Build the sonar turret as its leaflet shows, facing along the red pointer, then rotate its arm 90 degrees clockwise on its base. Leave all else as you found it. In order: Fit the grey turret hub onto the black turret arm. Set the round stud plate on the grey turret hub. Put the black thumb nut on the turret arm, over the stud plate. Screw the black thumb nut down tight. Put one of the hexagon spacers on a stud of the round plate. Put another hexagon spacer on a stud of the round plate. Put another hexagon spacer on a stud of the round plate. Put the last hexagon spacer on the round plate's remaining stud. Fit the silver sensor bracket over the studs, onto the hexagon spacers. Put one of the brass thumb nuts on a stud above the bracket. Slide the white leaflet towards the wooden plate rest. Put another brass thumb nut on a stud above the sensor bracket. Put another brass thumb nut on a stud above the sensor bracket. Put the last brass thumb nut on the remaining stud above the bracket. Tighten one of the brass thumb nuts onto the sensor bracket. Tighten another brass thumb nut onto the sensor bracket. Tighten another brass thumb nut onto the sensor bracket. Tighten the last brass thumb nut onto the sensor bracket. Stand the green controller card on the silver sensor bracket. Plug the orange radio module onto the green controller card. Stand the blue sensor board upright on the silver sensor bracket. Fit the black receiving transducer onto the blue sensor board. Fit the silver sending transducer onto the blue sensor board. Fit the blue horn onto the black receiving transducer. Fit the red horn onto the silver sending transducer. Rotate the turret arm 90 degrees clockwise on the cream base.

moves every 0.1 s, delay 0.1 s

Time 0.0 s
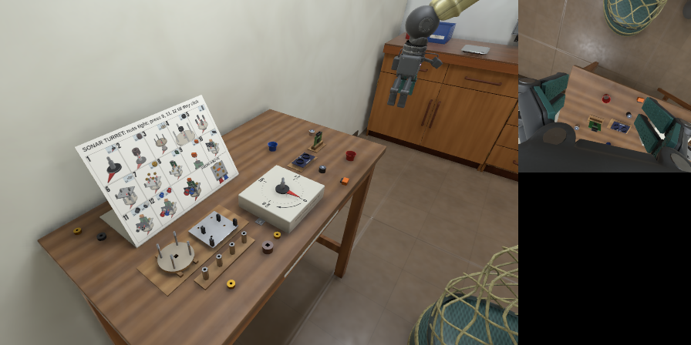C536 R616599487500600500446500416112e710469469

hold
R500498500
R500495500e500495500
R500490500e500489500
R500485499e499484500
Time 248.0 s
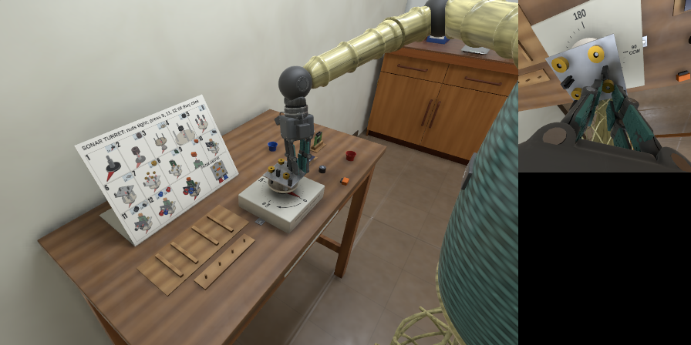C536 R528625430508597475594500534019e629536489

R500499499500501499500
R499499499500506499500
R499499499500511500500
R498499500501513500500
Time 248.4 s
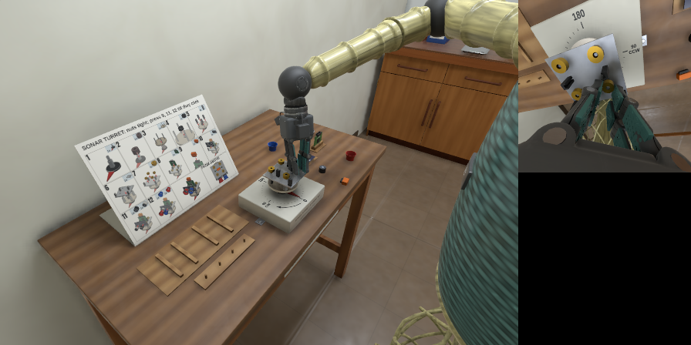C536 R527625430508596475596500528018e630536489

R498499500501513500500
R498499500500513500500
R498499500500513500500
R498499500500513500500
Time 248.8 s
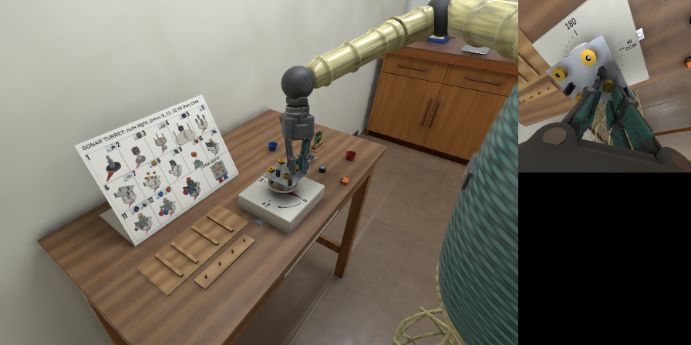C536 R527625430503596474600500509018e632536489

R498499500501512500500
R499499500501509500500e506503500
R499499500500506500500
R499499500500505500500
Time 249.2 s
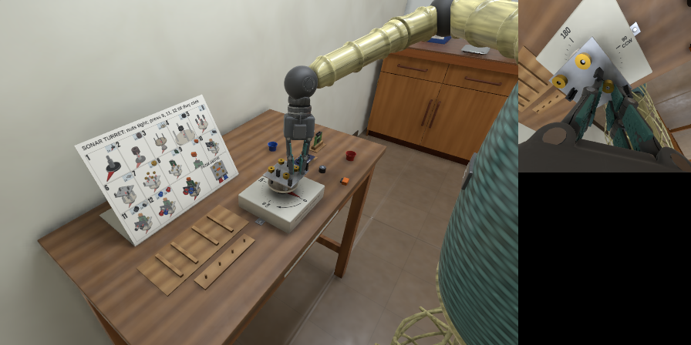C536 R526625430499597474600500495018e634537489

R499499500500505500500
R499499500500505500500
R499499500501505500500
R499499500501505500500
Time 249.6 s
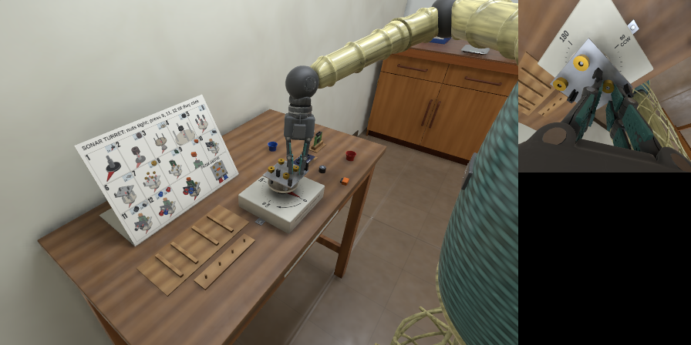C536 R526625430498596474599500489018e635537489

R499499501501505500500
R500500500500499500500
hold
R500500499
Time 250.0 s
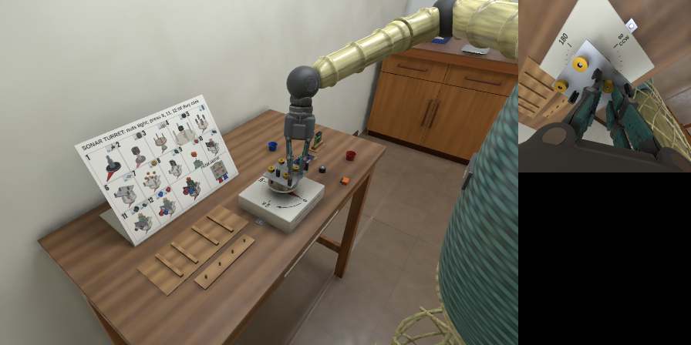C536 R526625430496596474599500486018e635537489

hold
hold
R500500499500500500515
R500500499500500500508
hold
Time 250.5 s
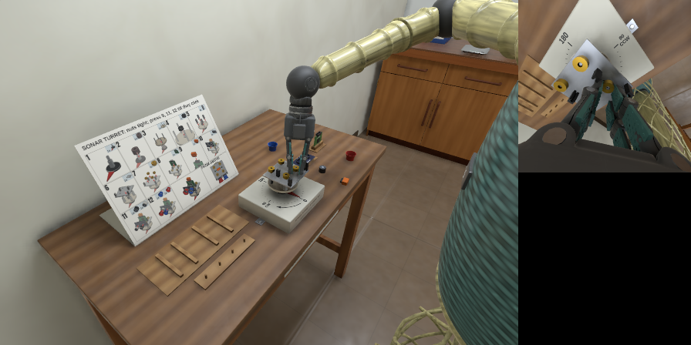C536 R526625430497596474599500486019e635536489

hold
R500498500
R500489500
R501481499501496500500
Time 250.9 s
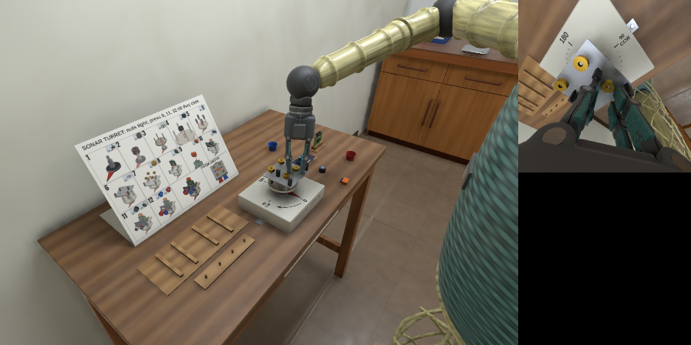C536 R526625430496596474599500487025e635536489

R502482496505482500500
R501489493508467501500e480492501
R499497492510457502500e474497500
R500504492511454503500
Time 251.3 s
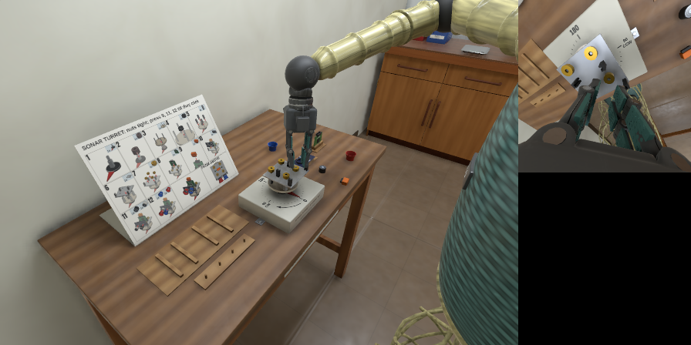C536 R527618429501598479599501512026e632533489

R502505493509457504500
R502504494507464505500
R501502496505473504500
R500502496503481503500
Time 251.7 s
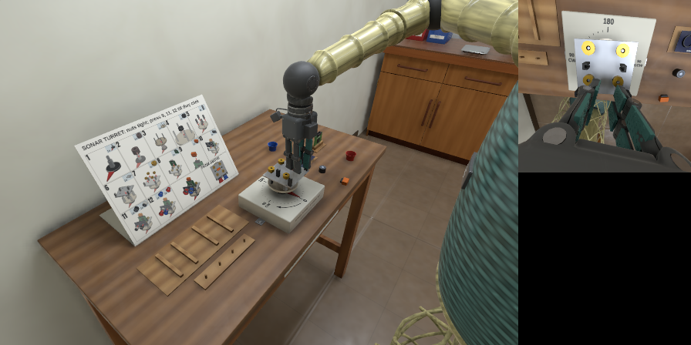C536 R527620426503600495573501568026e624531489

R499501497502488502500
R500501498501492501500e499504499
R500500498501495500500
R500500499501496500500
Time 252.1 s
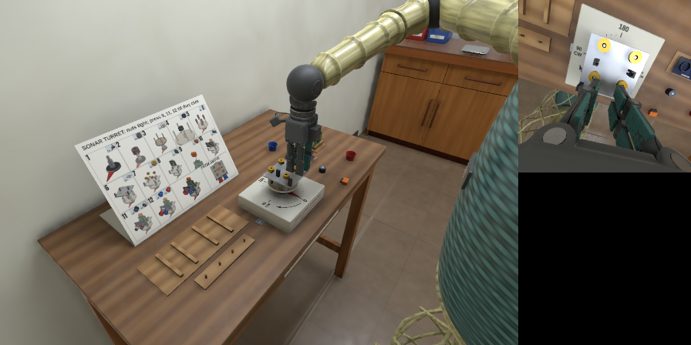C536 R527621425501600499556500583026e623531489

R499500499501497501500
R500501499500498501500
R500500499
hold
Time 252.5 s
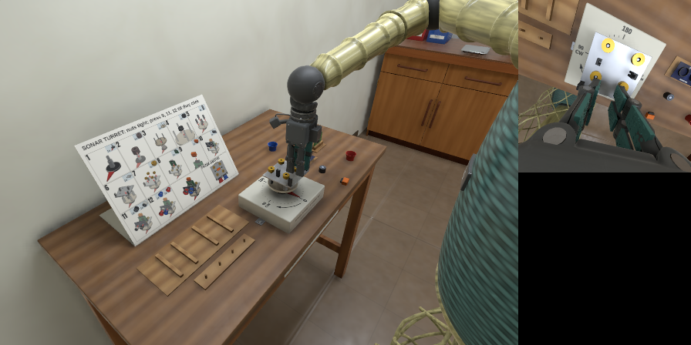C536 R527621425500600500552500585026e623531489

hold
hold
hold
R501500500
hold
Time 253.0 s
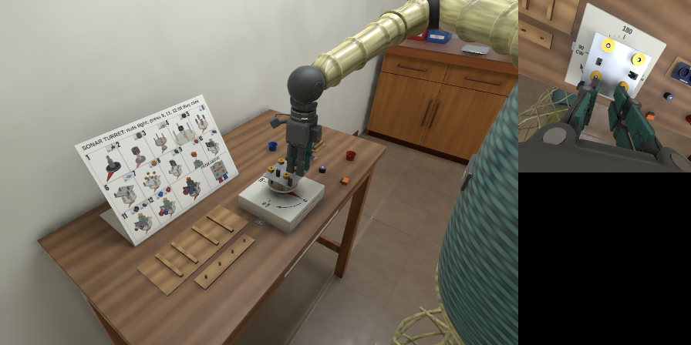C536 R527621425500600500552500585026e623531489

R500500500
hold
hold
R500499499500500500474
hold
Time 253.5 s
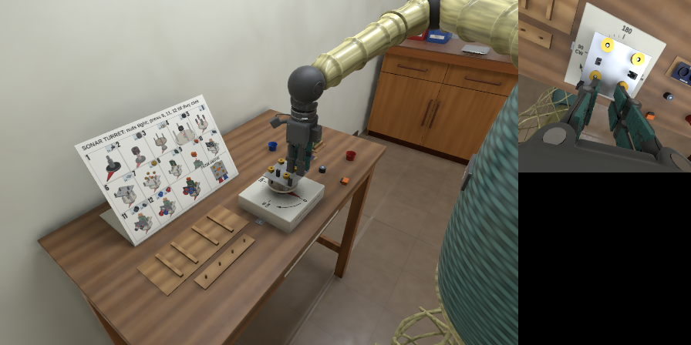C536 R527621425500600500552500585026e624531489

R500500500
hold
hold
R499503499
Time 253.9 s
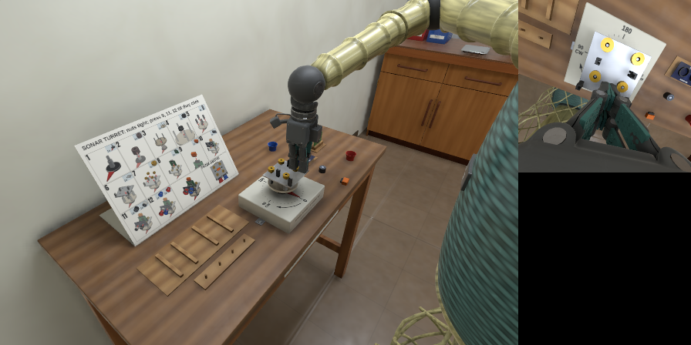C536 R527621425500600500552500585000e624531489

R499509499
R499513499
R499514500
R495510504501500500500
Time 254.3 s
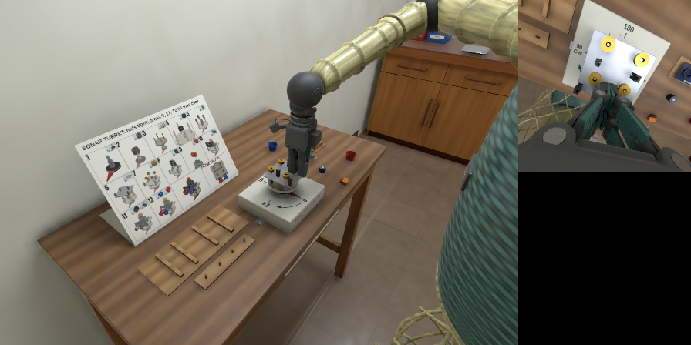C536 R526626425500600500552500585000e622533489

R488504511
R486500508
R489499497
R502499489
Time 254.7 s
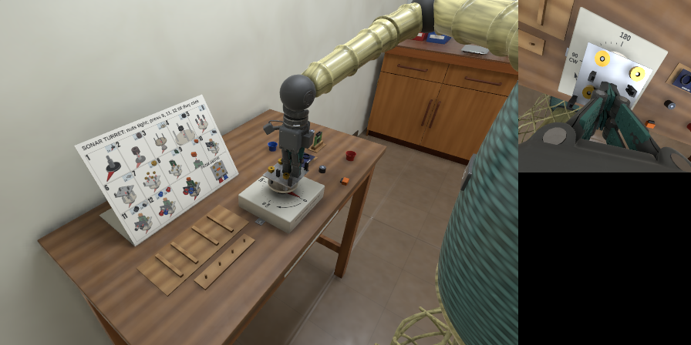C536 R522627428500600500552500585000e620533489

R518499484e508504500
R514499491
R495499508
R484500512
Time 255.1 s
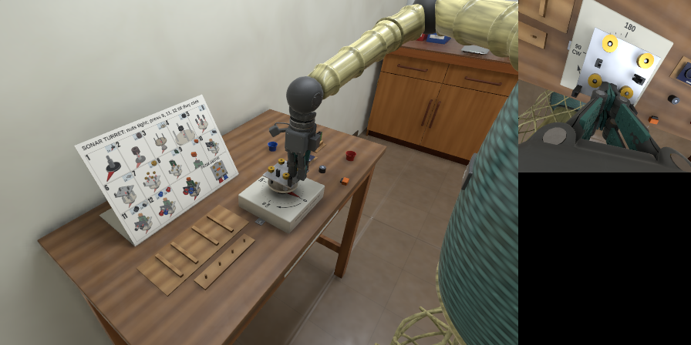C536 R525627426500600501552499585000e620534489

R487501502
R502500490
R519499484
R516499490
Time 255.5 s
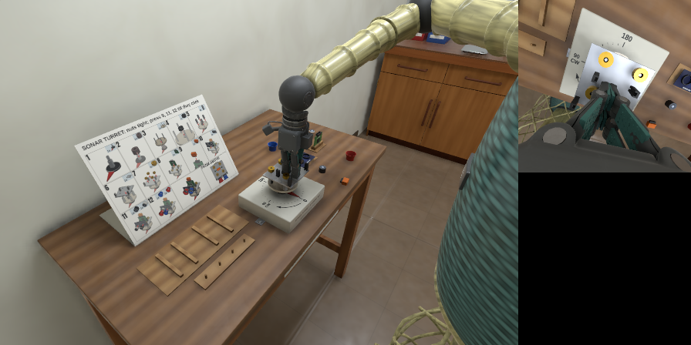C536 R523627426500600501553499585000e618533489

R496498508
R484499513e497501500
R486501503
R502501490
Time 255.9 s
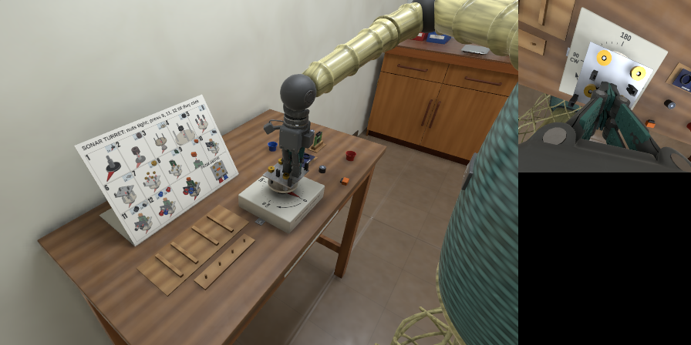C536 R521627427500600500552500585000e618534489

R519499483
R515499490
R495499508
R484499513
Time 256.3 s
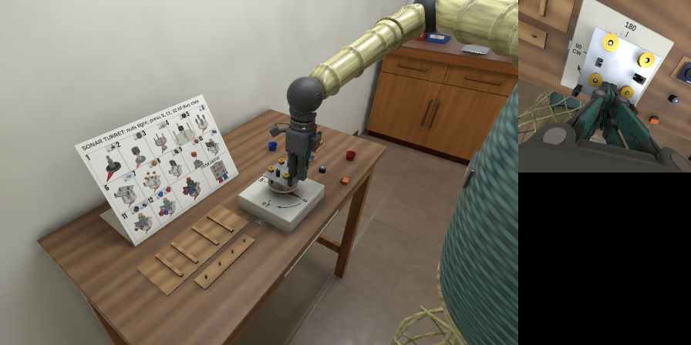C536 R525627426500600501552499585000e620533489

R487501503
R502500490
R518498483e509504501
R514498489
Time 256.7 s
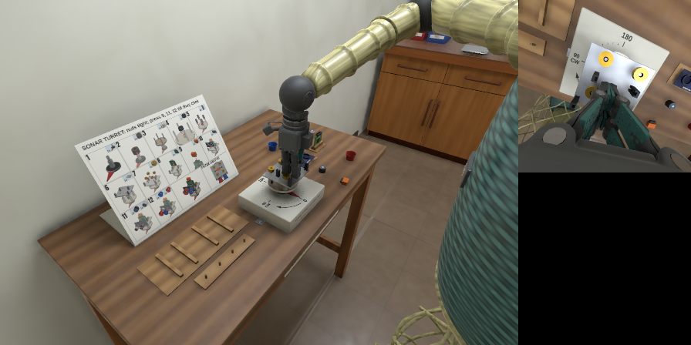C536 R524627426500600501553499585000e618533489

R495498507
R484499512
R486501502
R502501490
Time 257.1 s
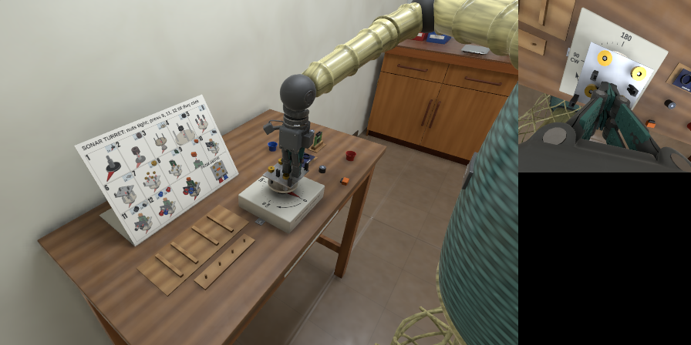C536 R521627427500600500552499585000e618533489

R519499483
R515499490
R495499508e503501500
R484500513e497501500
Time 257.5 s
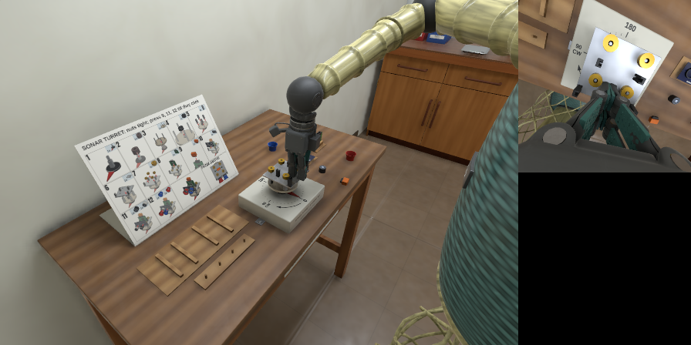C536 R526627425500600501553499585000e620533489

R487501503e491503499
R502501491
R519499484
R515499490
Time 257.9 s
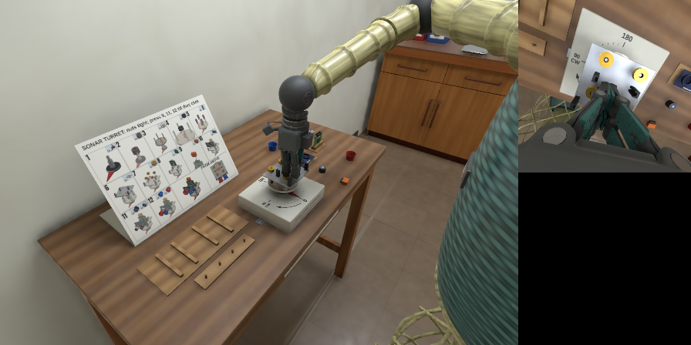C536 R525627425500600501553499585000e620534489

R495499508
R483500512
R486501502
R502500490
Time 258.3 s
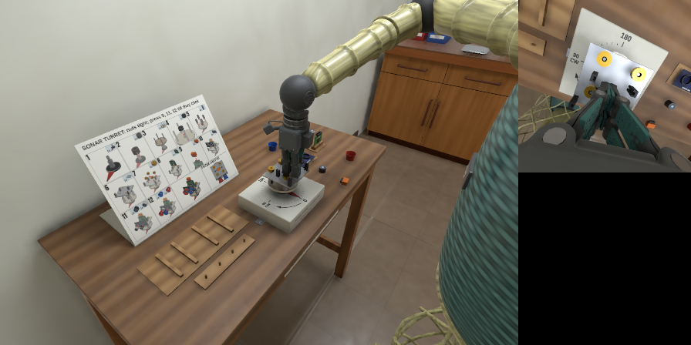C536 R521627427500600500552500585000e618533489

R519498483
R516498489
R496498506e504503500
R484499512e497502500
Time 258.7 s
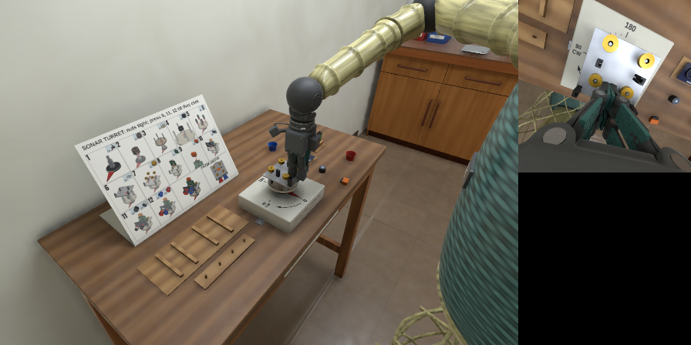C536 R525627426500600501552499585000e620534489

R487501503
R502500491
R519498483
R521498485
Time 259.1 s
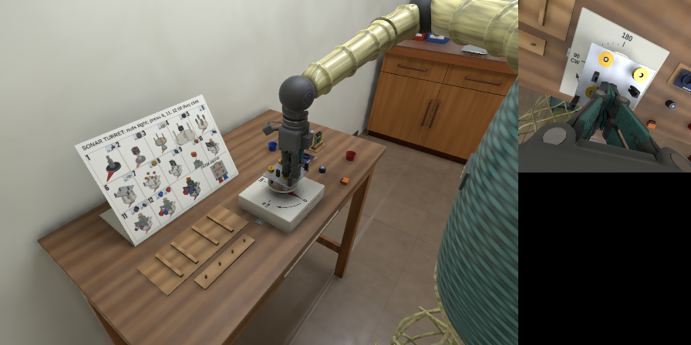C536 R523627426500600501553499585000e618534489

R510499497
R500500504
R496501505
R497500502
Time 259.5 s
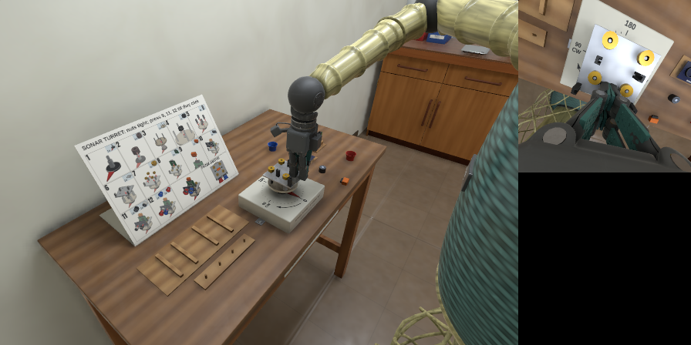C536 R527627425500600501552499585000e622533489

hold
hold
hold
hold
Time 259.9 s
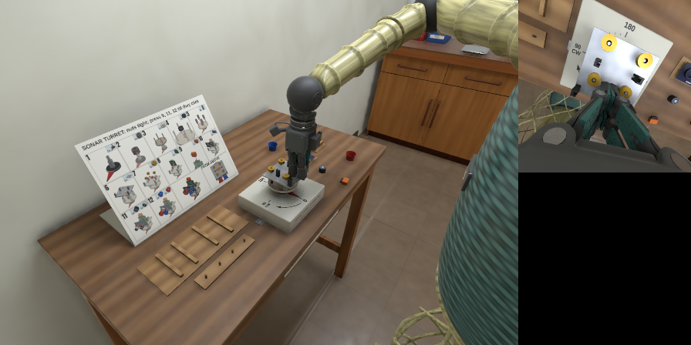C536 R527627425500600501552499585000e622533489

hold
R499500501
R493499506500501500500
R486499510499502500500
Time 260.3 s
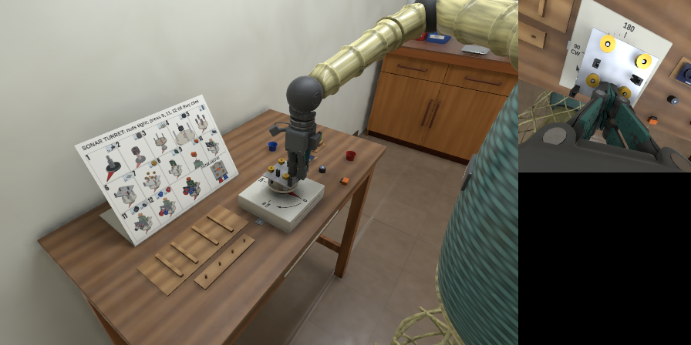C536 R526627426500600500552500585000e622533489

R486500504
R493500494
R508499486
R519499485e512504501
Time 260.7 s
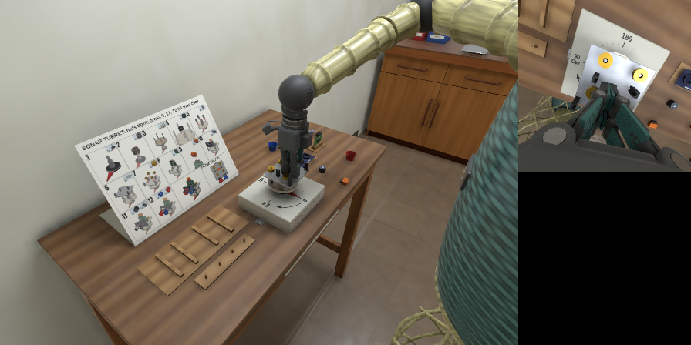C536 R522627427500600500554500584000e618533489

R508499497e510504501
R490500513
R484501511
R491500498
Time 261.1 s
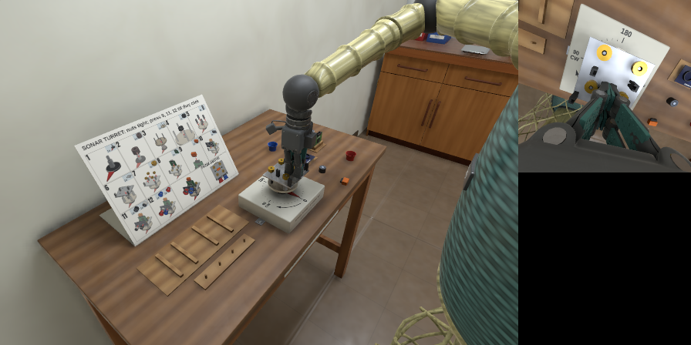C536 R523627428500600500554500584000e621534489

R508499487
R520498484
R508498497
R489499513
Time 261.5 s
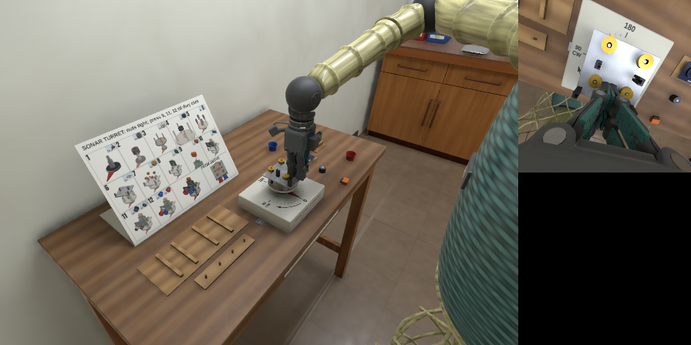C536 R527627424500600500554500584000e621533489

R484500511e495501500
R491501497
R508500486
R519499484
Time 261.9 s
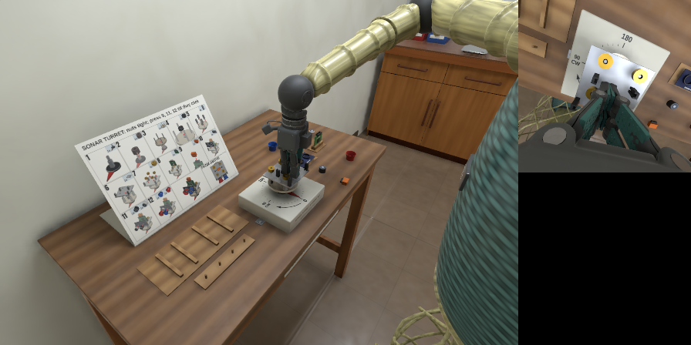C536 R523627426500600500554500584000e619533489

R508499497
R490499512
R484500510
R491500498
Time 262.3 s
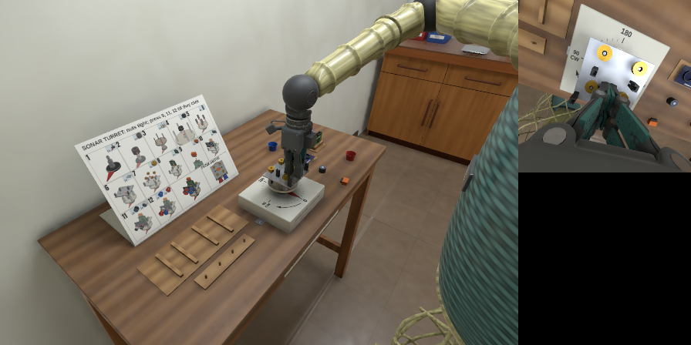C536 R522627428500600499554500584000e619533489

R508499487
R521499483e512504501
R517499489e514506501
R506499500e510502501
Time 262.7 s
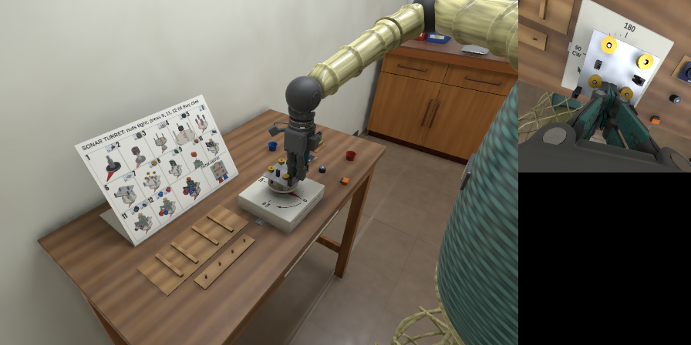C536 R527627424500600500554500584000e622534489

R498500505
R496501503
R498500501
hold
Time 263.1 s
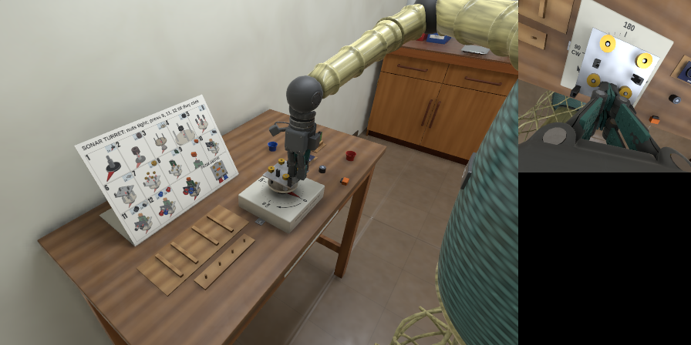C536 R526627425500600499554500584000e622534489

hold
hold
hold
hold
